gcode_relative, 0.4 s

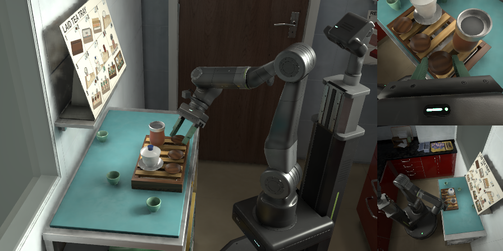R 334 -270 87, 66 22 -72, 32 -95 0, 54. Base. Camera 884 890 927, -39 -76 -52, -90 44 2

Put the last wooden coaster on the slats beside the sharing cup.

G91 G1 X0.7 Y-1.2 Z-0.4 A0.0 B0.0 C0.0 S44.2
